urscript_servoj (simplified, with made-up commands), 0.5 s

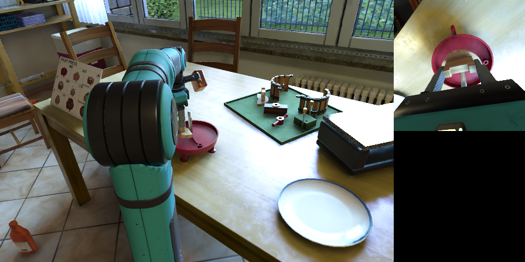R joints -56 -2 106 0 76 67, 382 472 926, 0 0 -100, 18 98 0, 67. Camera -28 -317 1431, 44 72 -54, 83 -56 -6
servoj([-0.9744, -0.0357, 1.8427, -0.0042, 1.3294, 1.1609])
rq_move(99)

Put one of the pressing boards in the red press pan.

servoj([-0.9681, -0.0302, 1.8649, -0.0043, 1.3001, 1.1464])
rq_move(125)
